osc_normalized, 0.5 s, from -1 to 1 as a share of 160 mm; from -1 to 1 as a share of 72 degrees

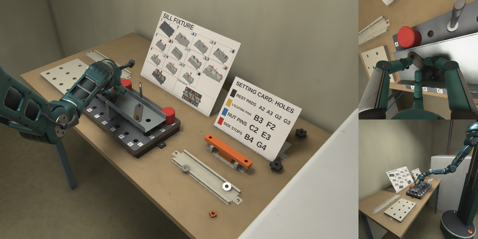R 677 -28 102, 47 7 -88, -88 -9 -47, 29, tips 0 -23 152, 20 12 152, -20 11 152. Base. Camera -233 -387 776, 75 9 -66, 13 -99 1

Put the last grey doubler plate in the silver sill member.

[-0.015, 0.000, 0.031, 0.000, 0.000, 0.000, 0.49, 0.000, 0.000, 0.000, 0.000, 0.000, 0.000, -0.013, 0.014, 0.000, 0.000, 0.000, 0.000]
